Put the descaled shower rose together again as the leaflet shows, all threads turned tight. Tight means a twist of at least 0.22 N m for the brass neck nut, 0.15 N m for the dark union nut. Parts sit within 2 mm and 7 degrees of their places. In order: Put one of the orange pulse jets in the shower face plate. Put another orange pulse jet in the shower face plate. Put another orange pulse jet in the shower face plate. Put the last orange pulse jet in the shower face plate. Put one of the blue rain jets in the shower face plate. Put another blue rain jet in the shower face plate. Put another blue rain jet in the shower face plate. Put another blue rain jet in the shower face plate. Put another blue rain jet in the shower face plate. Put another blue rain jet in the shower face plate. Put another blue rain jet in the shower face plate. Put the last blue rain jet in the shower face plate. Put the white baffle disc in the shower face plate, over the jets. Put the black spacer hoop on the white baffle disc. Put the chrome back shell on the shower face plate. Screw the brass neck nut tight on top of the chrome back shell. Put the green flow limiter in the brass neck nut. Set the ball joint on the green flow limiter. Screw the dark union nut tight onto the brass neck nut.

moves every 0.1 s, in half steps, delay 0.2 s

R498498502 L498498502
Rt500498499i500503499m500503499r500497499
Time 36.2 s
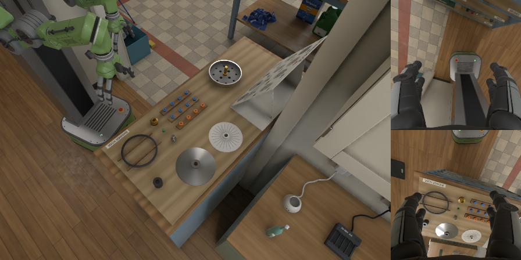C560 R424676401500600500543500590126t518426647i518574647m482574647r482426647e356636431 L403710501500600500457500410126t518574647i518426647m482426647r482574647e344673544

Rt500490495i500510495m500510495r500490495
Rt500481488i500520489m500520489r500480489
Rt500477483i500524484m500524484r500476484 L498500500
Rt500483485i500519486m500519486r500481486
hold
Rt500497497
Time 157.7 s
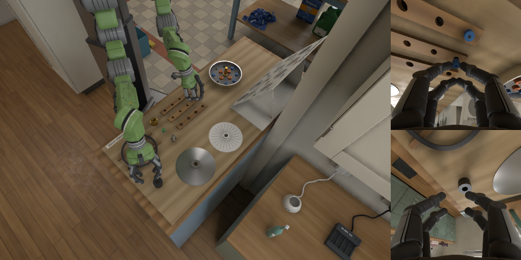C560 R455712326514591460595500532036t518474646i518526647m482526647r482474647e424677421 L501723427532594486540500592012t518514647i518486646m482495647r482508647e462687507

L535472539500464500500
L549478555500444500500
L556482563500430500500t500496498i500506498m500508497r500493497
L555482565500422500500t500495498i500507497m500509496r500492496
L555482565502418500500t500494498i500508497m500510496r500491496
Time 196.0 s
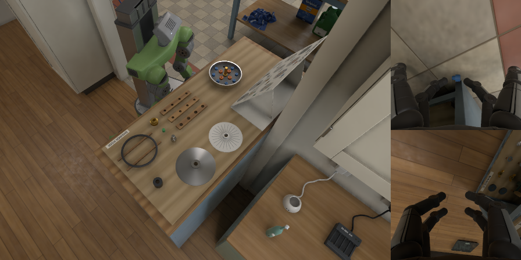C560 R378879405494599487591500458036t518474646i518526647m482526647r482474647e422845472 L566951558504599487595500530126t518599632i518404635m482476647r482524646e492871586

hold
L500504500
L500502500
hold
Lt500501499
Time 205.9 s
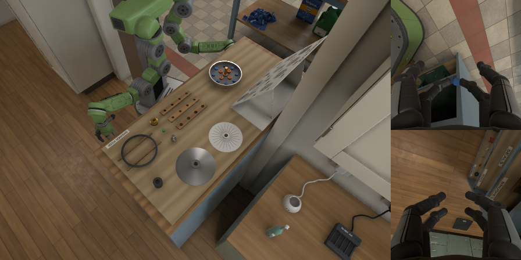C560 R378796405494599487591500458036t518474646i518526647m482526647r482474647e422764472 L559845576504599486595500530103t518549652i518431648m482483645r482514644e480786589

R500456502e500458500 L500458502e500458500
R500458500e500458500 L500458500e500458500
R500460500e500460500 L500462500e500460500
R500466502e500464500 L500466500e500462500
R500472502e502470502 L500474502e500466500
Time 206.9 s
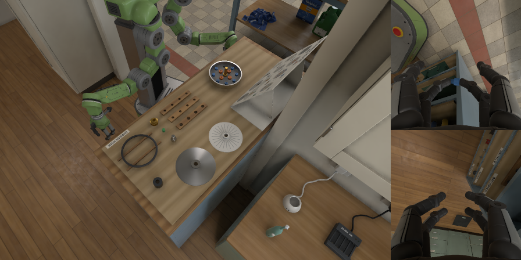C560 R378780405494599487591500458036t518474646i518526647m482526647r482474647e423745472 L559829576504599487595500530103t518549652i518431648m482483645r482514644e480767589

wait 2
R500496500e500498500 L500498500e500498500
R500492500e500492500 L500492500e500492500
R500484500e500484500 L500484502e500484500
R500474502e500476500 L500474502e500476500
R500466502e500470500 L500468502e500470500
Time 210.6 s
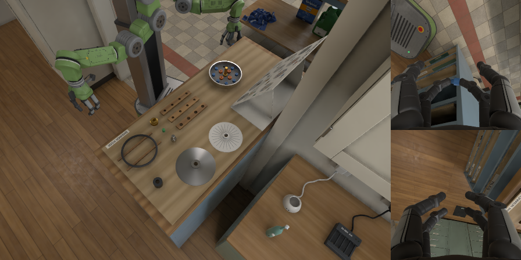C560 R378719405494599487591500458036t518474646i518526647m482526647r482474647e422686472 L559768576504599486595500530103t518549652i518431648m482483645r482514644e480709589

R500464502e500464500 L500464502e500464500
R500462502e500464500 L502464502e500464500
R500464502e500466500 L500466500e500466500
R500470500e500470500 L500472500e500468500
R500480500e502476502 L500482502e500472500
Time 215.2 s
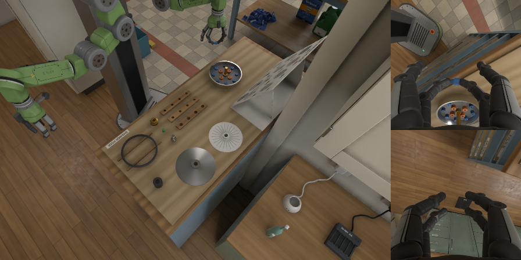C560 R347706369494599487591500458036t518474646i518526647m482526647r482474647e392672436 L524717517501600497599500516102t518549652i518431648m482483645r482514644e456680550

L475492381510518501500
L481494380510518501500
L485496381510518501500
L491496379510518499500
L495498378510518499500
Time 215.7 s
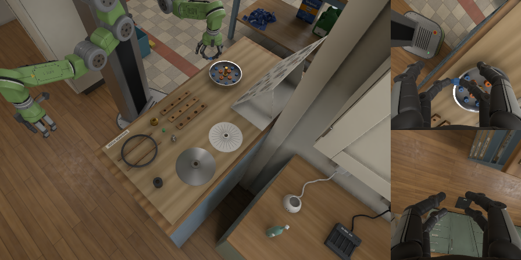C560 R347706369494599487591500458036t518474646i518526647m482526647r482474647e392672436 L517715485500600509600500499102t518549652i518431648m482483645r482514644e465674536

L504500377510516499500
L509504380508516499500
L513512385507514497500
L511522393505512497500
L509540421502510498500
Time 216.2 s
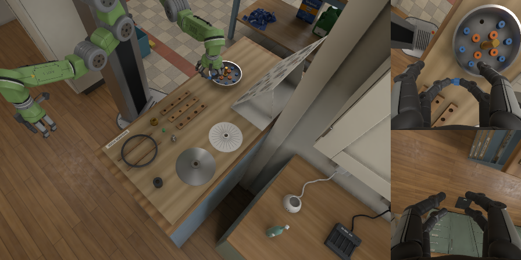C560 R347706369494599487591500458036t518474646i518526647m482526647r482474647e392672437 L517716453502598520599501484102t518549652i518431648m482483645r482514644e476666509

L507556452500508498500
L505558480500506498500
L503546496
L503528505
hold
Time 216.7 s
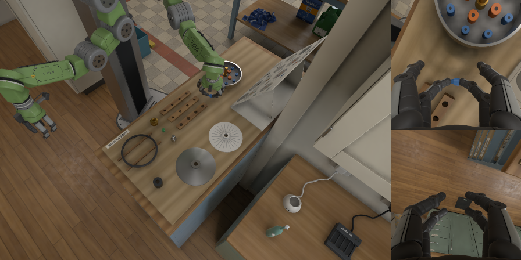C560 R347706369494599487591500458036t518474646i518526647m482526647r482474647e392672437 L518727437505597525597501477102t518549652i518431648m482483645r482514644e480662491

hold
Lt500487500i500509502m500506498
Lt500499497i500500499m500496502r500505502
Lt500502494i500503498
L499500504t500500495i500506498
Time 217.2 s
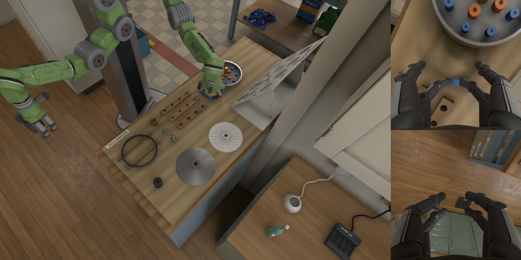C560 R347706369494599487591500458036t518474646i518526647m482526647r482474647e392672437 L518730437505597524597500477092t518543652i518435649m482483645r482514644e480664491

L499500504t500492497i500509499
Lt500489499i500511499
Lt500488500i500511500
Lt500488500i500512500r500502501
Lt500488500i500513500
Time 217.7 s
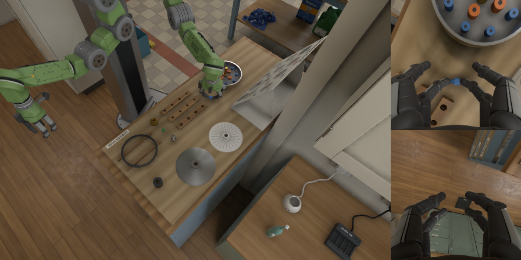C560 R347706369494599487591500458036t518474646i518526647m482526647r482474647e392672437 L519729437506597524597500477075t518537646i518446646m482482646r482517646e480664491

Lt500495500i500512500
Lt500495500i500512500
Lt500496500i500512500
Lt500497500i500512500
Li500512500
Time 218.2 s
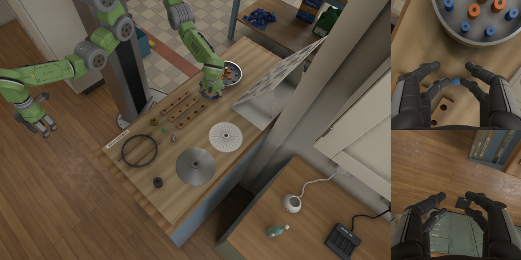C560 R347706369494599487591500458036t518474646i518526647m482526647r482474647e392672437 L519729437506597524597500477044t518524647i518464647m482481646r482517646e480664491

Lt500497499i500502499m500501500r500501500
L499498504t501500500i500506500m500497501r500505501
L499494504t500501500i500504500m500496501
L499488504
L499480504m500499500
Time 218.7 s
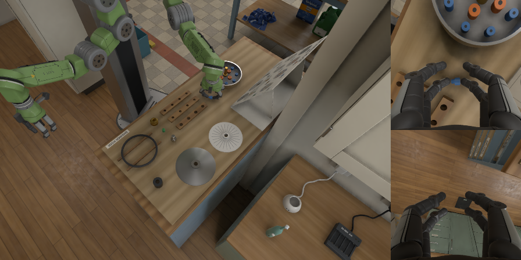C560 R347706369494599487591500458036t518474646i518526647m482526647r482474647e392672437 L518729437506597524597500477029t519521646i518475646m482481646r482519646e480664491

L499474504498496500500
L502480502498482500500
L504490499496466501500
L507494495492448501500
L509496495490434499500
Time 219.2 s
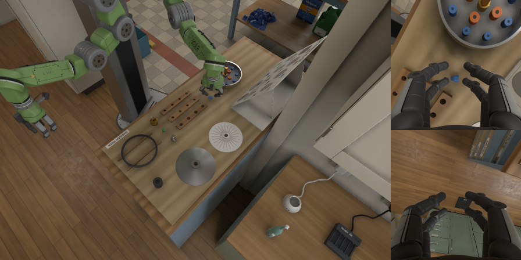C560 R347706369494599487591500458036t518474646i518526647m482526647r482474647e392672437 L519725437504597523598500482028t518522646i518478646m482478647r482522647e481663491

L508496497488426498500
L507496497488424496500
L504498499489424494500
L505498497489422492500
L505500497491422493500
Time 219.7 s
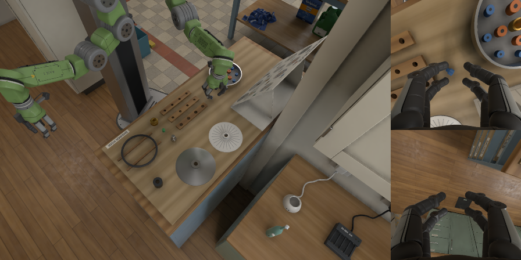C560 R347706369494599487591500458036t518474646i518526647m482526647r482474647e392672437 L521724435494599513589499546028t518522646i518478646m482478647r482522647e485664493

L505500497491424493500
L505502497493430491500
L503502496495436491500
L503500494497450493500
L502500498499466496500
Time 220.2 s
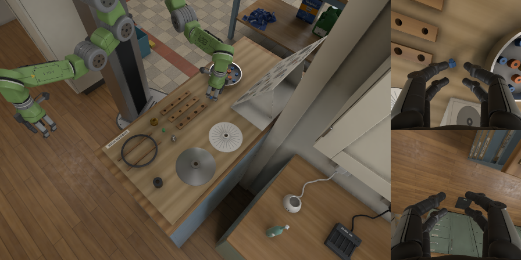C560 R347706369494599487591500458036t518474646i518526647m482526647r482474647e392672437 L522725433497600502540500592028t518522646i518478646m482478647r482522647e484671497

L502500500499482496500
hold
hold
hold
hold
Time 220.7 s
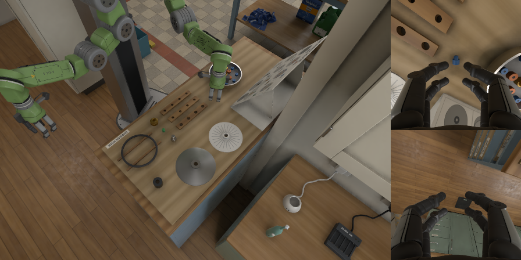C560 R347706369494599487591500458036t518474646i518526647m482526647r482474647e392672437 L523725432500600500519500598028t518522646i518478646m482478647r482522647e483672497

hold
L495496503
hold
L497496504
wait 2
L500512502
L502522502
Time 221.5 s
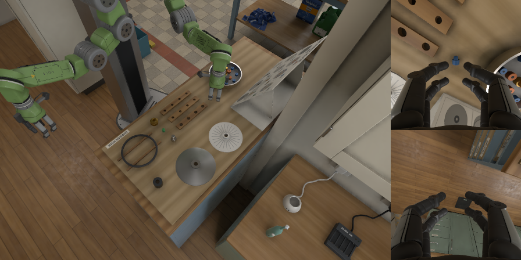C560 R347706369494599487591500458036t518474646i518526647m482526647r482474647e392672437 L523725432500600500519500598028t518522646i518478646m482478647r482522647e483673498

L502524502
L500518502
L499512504
L497508504
hold
